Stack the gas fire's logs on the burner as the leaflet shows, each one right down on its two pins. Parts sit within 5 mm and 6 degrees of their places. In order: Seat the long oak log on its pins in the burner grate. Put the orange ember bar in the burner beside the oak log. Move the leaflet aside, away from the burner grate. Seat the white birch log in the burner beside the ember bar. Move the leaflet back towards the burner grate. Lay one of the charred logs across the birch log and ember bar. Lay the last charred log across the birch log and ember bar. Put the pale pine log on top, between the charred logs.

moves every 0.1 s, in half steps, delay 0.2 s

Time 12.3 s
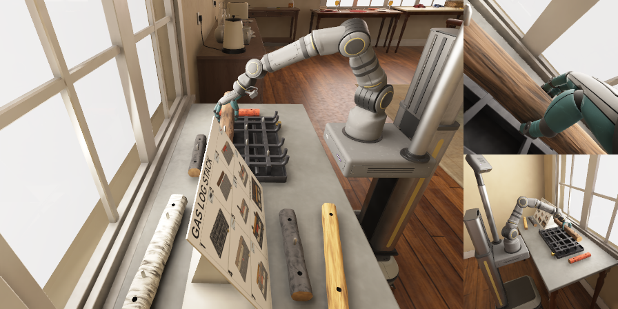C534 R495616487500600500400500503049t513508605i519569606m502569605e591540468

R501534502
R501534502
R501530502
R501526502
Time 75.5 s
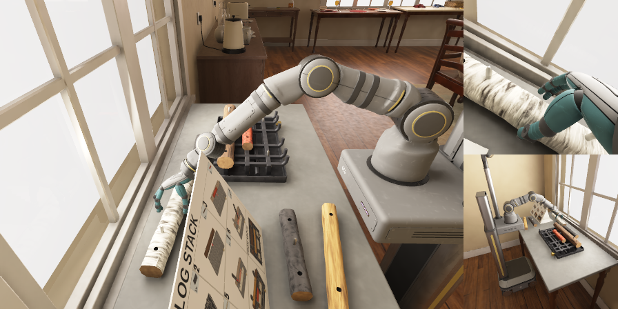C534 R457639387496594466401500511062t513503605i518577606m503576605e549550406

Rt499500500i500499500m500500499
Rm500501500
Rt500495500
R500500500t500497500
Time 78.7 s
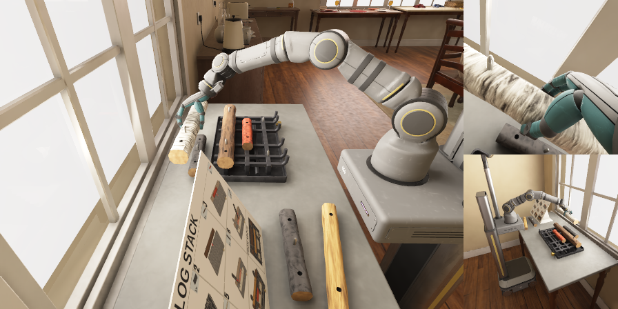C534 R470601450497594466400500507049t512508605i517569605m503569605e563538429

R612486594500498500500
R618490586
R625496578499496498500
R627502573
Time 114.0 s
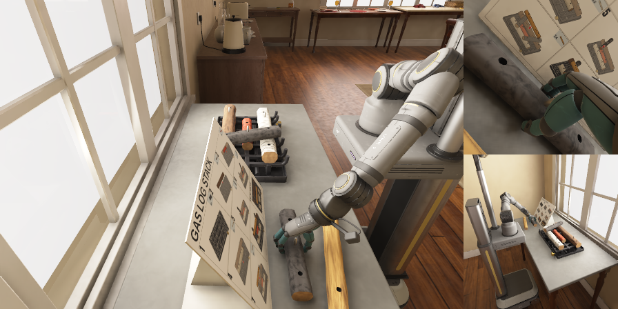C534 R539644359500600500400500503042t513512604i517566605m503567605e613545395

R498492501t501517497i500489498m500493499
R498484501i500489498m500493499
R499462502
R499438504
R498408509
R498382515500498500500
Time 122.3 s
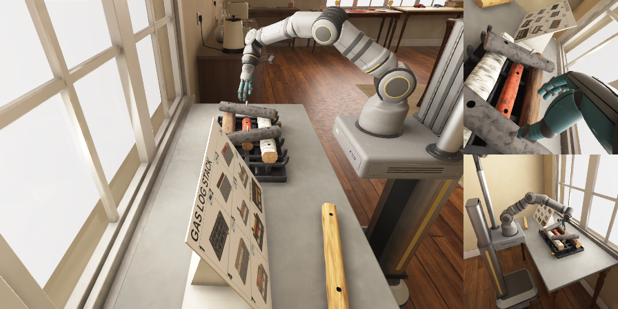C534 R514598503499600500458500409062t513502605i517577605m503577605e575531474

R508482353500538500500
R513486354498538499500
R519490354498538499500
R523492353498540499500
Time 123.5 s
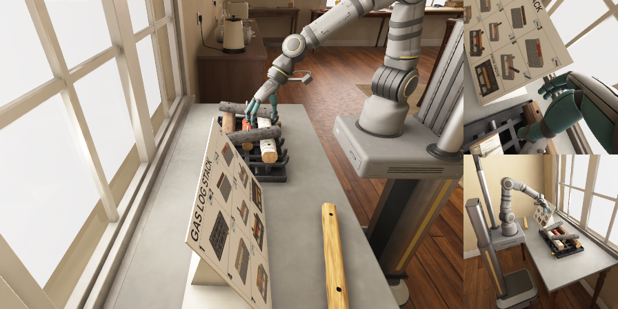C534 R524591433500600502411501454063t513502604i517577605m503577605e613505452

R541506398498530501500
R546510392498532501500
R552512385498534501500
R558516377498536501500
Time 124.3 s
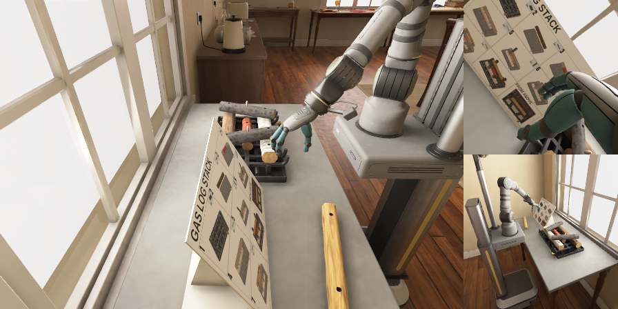C534 R542595392501600501400501491063t513502604i517577605m503577605e615506441

R570550384498530501500
R570564390498528501500
R566580399500526500500
R557594418499520498500
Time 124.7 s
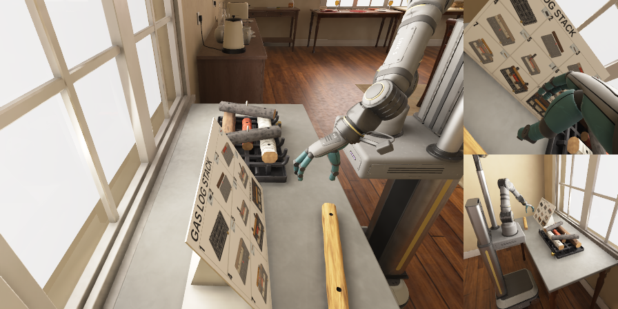C534 R552601375500600500400500507063t513502604i517577605m503577605e615510429

R544606439499516498500
R527596462
R513576480
R504544493498502501500
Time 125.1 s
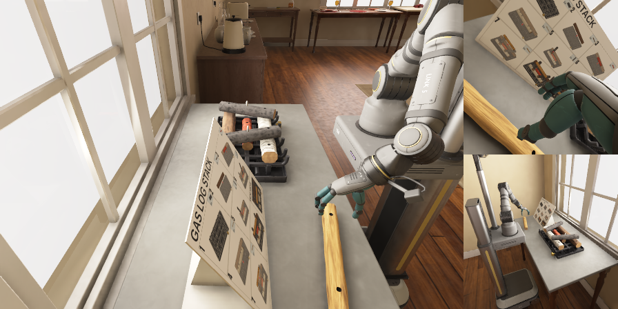C534 R562616359500600500402500520063t513502604i517577605m503577605e615520412

R500522500
hold
R499500502
hold
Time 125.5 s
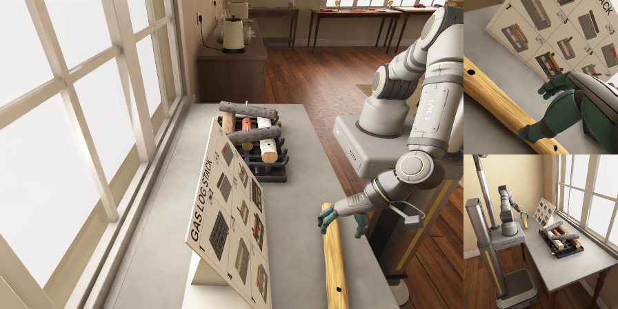C534 R564626357500600500402500522063t513502604i517577605m503577605e615526406

hold
hold
hold
R499498502
R497498503
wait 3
R499514502
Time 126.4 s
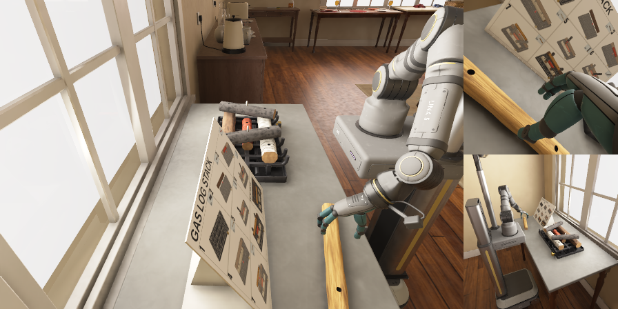C534 R563626357500600500402500522063t513502604i517577605m503577605e615526406

R499532502t500503500i500498500m500497500
R499552502t500505500i500496500m500495500
R498566501t500505500i500496500
R498570501t500505500i500496500m500495500
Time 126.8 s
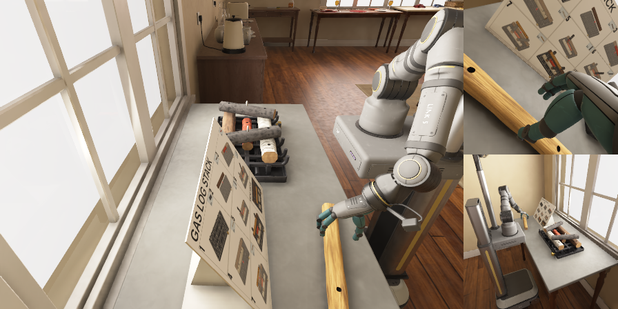C534 R563629357500600500402500522060t513503604i517576605m503575605e615527405

R499568502t500502500i500499500m500499500
R499554502t500507500i500496500m500497500
R499538502t500501500i500499500m500499500
R499522502t500507500i500495500m500497500
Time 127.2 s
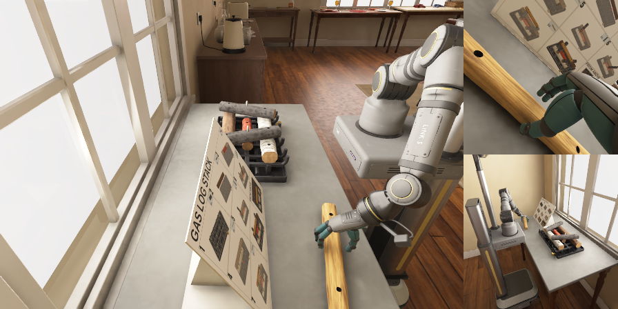C534 R563641357500600500402500522050t513509605i517572605m503571605e615535399

Rt500498500i500499500m501500500
Rt500498500
Rm500501500
hold
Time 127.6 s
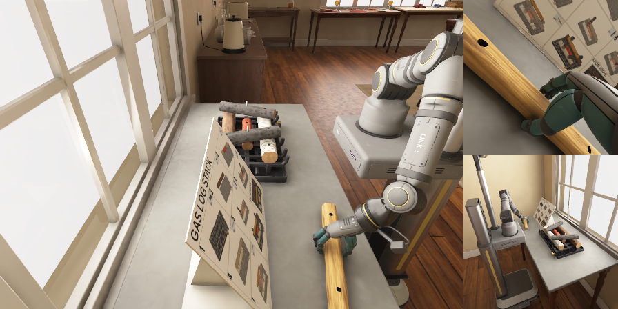C534 R563644357500600500402500522046t513510605i517569605m504569606e615537398

hold
Rt500505500i500495500m500495500
hold
Rt500505500i500495500m500495500
Rt500504500i500495500m500495500
Rt500504500i501500500m500497500
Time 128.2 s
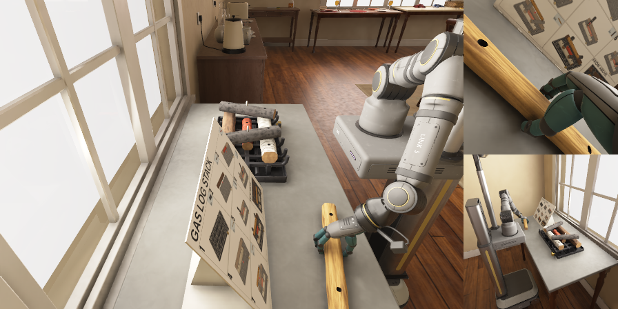C534 R563644357500600500402500522042t513512605i517566605m503566606e615537398

Ri500498499m500499499
Rt500510498i500494499m500498499
Rt501516497i500489498m500495498
R499494502t501516497
R499484502501500502500t501516497i500488498m500493499
R499466502
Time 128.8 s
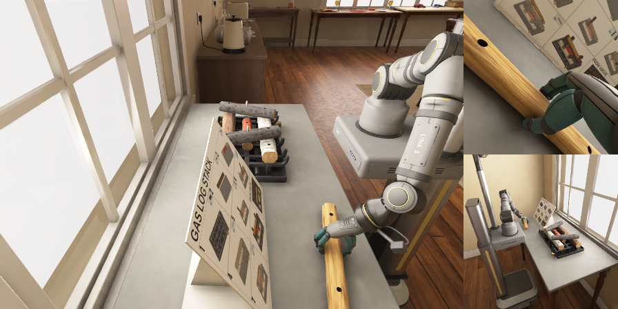C534 R563644357500600500402500522037t513515604i518564605m503564605e615537398

R499444502
R499418504t501517496i499489498
R498392507
R494376516500498500500
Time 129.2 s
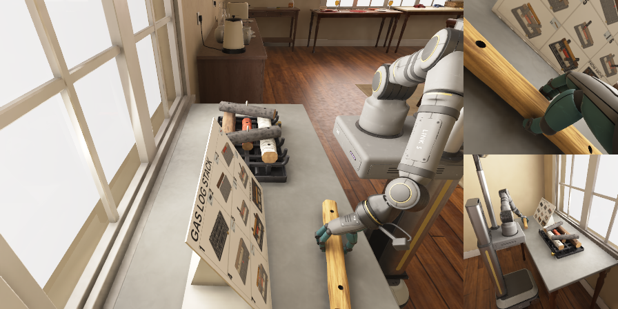C534 R563640357500600500402500522036t513515605i518563605m503563606e615534400

R487368530
R479378553500496500500
R469396579500496500500
R461422602502494499500
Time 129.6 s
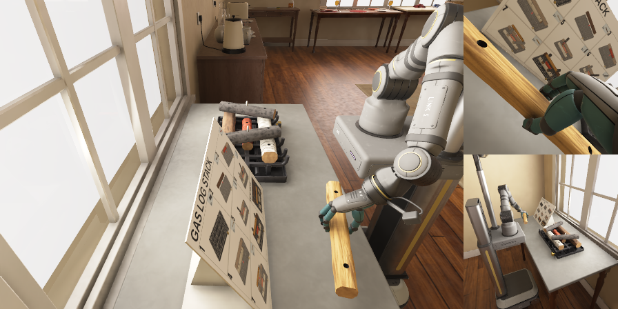C534 R562622359499600500402499521036t513515604i517563605m503564606e616523409

R455446618502494499500
R451464627502494499500
R450476631
R451482633500496500500
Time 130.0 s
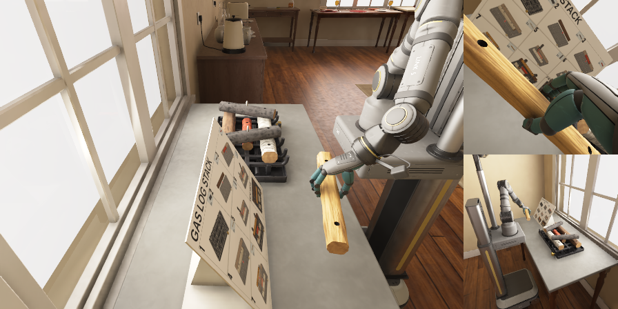C534 R557607373499600500402499518036t513515604i517563605m503564606e616512424

R451484633500496500500
R451486633500496500500
R449488634500496500500
R449488634500496500500
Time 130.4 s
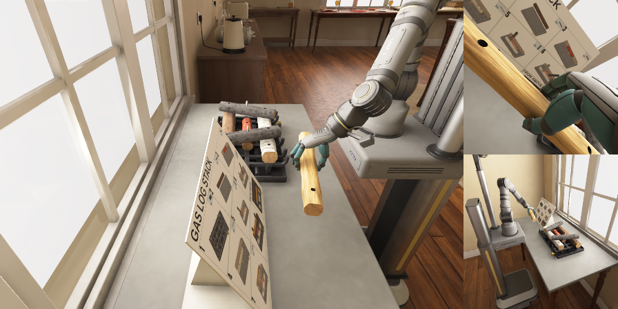C534 R549604395499600500401499515036t513515604i517563605m503564606e616506438

R449488634502496499500
R450488631502496499500
R451488633502496499500
R450488631500496500500
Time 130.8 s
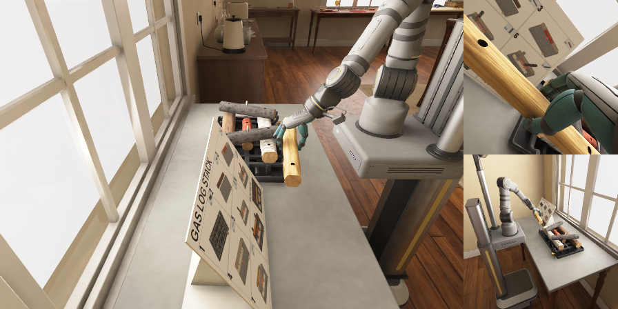C534 R540602416499600500401500513036t513515604i517563605m503564606e617504449

R451488633500496500500
R453486625500496500500
R456486613
R459486602502496501500
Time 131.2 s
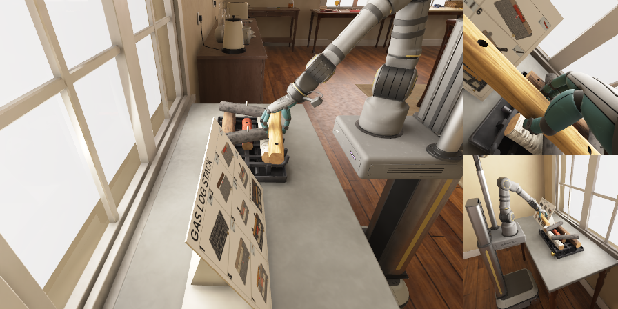C534 R533600438500600500401500511036t513515604i517563605m503564606e618504454

R460486600502496501500
R458484605501494502500
R455482611
R453480616501494502500
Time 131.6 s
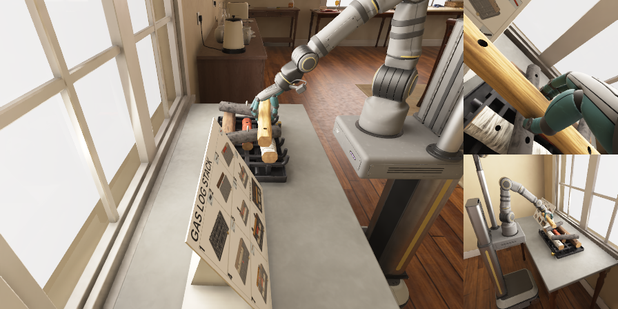C534 R526598455500600500400500509036t513515604i517563605m503564606e615504454

R454478614501492502500
R460480604
R468486583500494500500
R478498556500496500500
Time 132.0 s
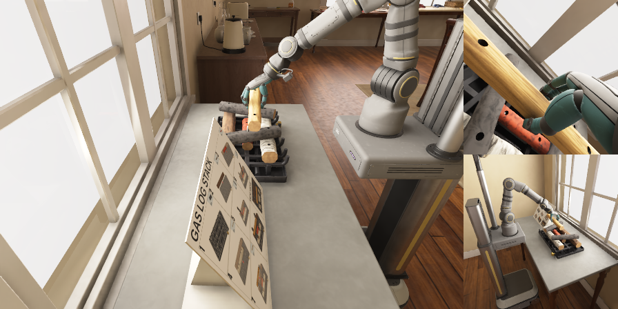C534 R519596474500600500400500506036t513515604i517563605m503564606e607506454

R488506532500496500500
hold
hold
hold
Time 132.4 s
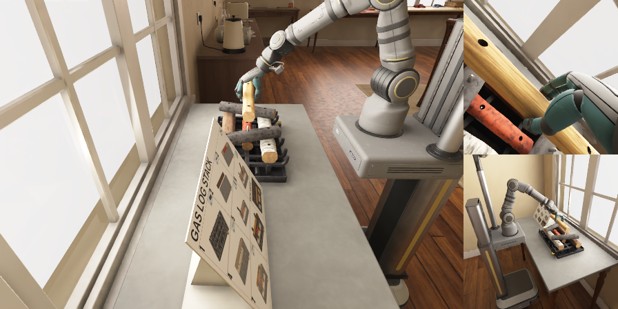C534 R514595485500600500400500503036t513515604i517563605m503564606e600508456

hold
hold
hold
R500500500
hold
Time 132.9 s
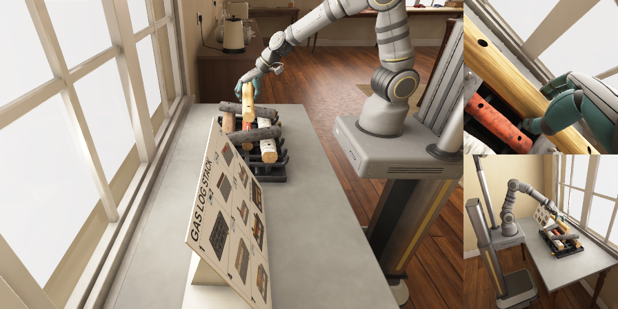C534 R514595486500600500400500503036t513515604i517563605m503564606e600508456

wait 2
R501514502
R501530502
R501540502e481508515
R501540502
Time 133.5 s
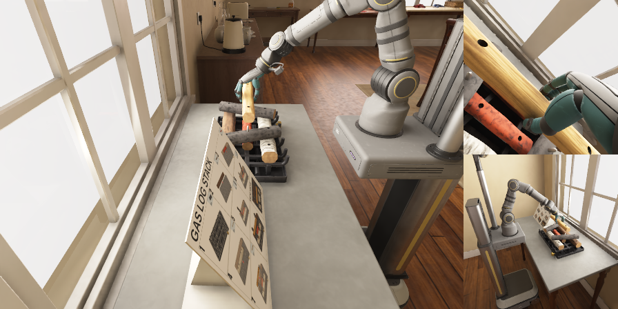C534 R514596486500600500400500503036t513515604i517563605m503564606e600509456

R501532502
R500528500
R498522501
R500522500
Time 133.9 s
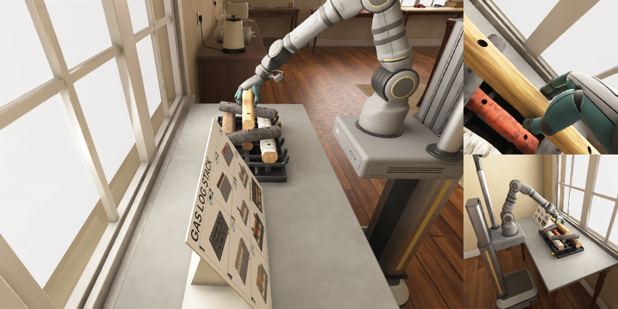C534 R514603486500600500400500503036t513515604i517563605m503564606e596510459

R501520502
R500522500
R500522500500498500500
R500520500
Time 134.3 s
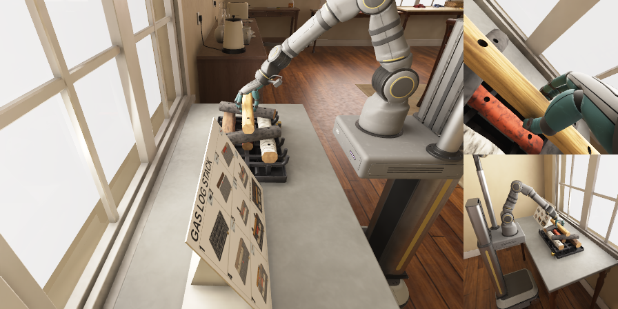C534 R514606486500600500400500503036t513515604i517563605m503564606e595511459

R500514500
hold
hold
hold
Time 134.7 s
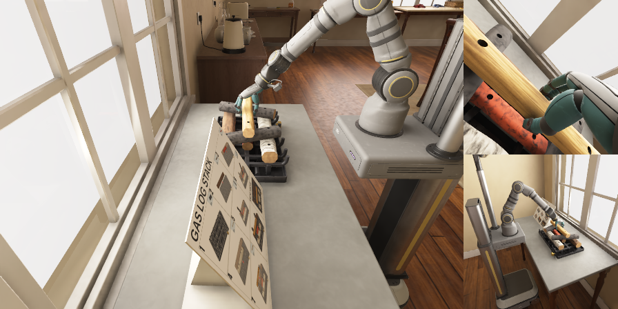C534 R514610486500600500400500502036t513515604i517563605m503564606e593512461

R498500501t501512498i500492499m500495499
R498498501t500504500i500497500m500498500
Rt500499500i500501500m500501500
R498496501t500499500i500501500
R500486500t500499500i500502500m500502500
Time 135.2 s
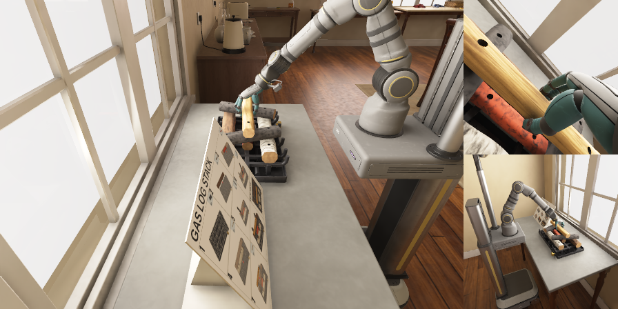C534 R514610486500600500400500502037t513514605i517564606m503564606e593512461

R501472502t500501500i500501500m500501500
R503444503t500497500i500503500m500504500
R508422508t500492500i500508500m500509500
R532412520t500487500i500514500m500513500
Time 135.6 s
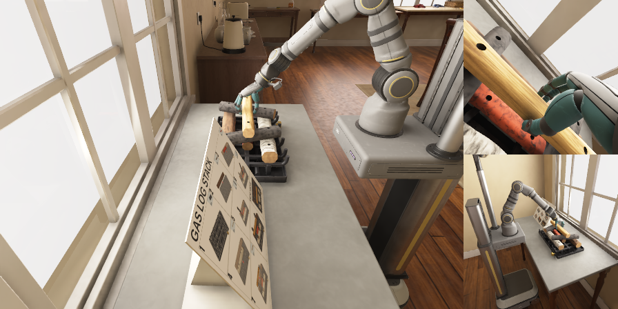C534 R514606486500600500400500502041t513512605i518566605m503566606e595511460

R561416535t500484500i500517500m500516500
R586428549t500483498i500516498m500516499
R598438557t500489498
R596444557
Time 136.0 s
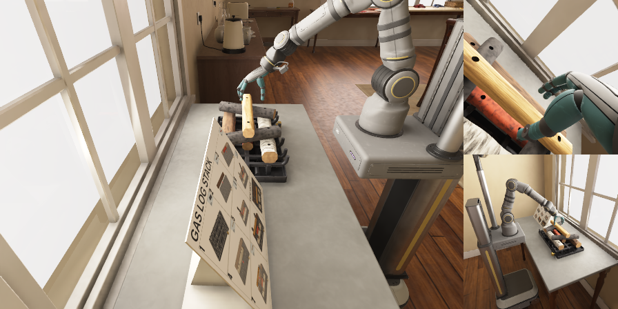C534 R520594489499600500400499502072t513498605i518583606m503581606e603507458

R586446551499500498500i500502500
R564456539
R545468527
R523482515
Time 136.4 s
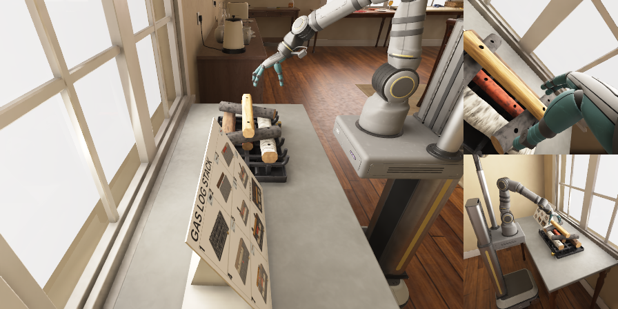C534 R535584498499600500400499502081t513490603i518590604m503589605e618504460

hold
hold
hold
R498500501
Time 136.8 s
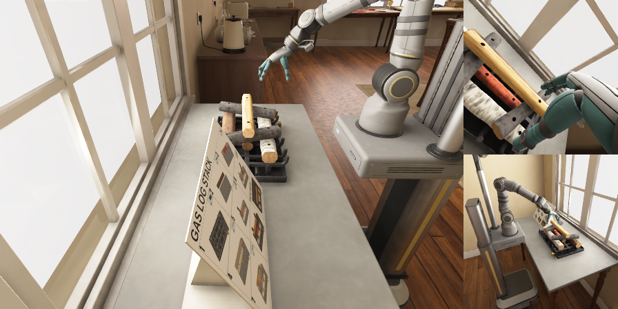C534 R540581500500600500400500502081t513490603i518589604m503589605e623504459

hold
hold
R496500501
hold
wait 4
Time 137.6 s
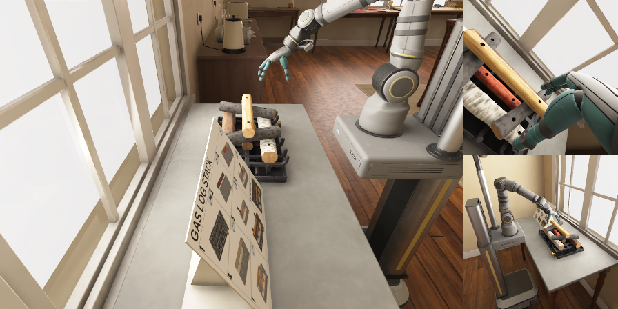C534 R539581501500600500400500502081t513490603i518589604m503589605e623504460

hold
hold
hold
hold
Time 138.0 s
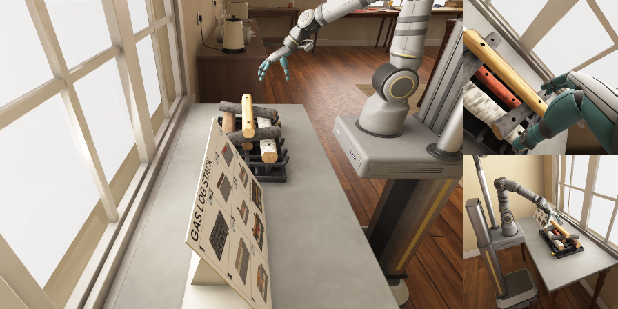C534 R539581501500600500400500502081t513490603i518589604m503589605e623504460

hold
hold
hold
hold
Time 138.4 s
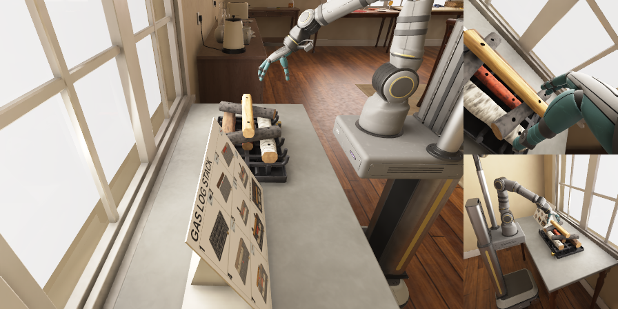C534 R539581501500600500400500502081t513490603i518589604m503589605e623504460

done
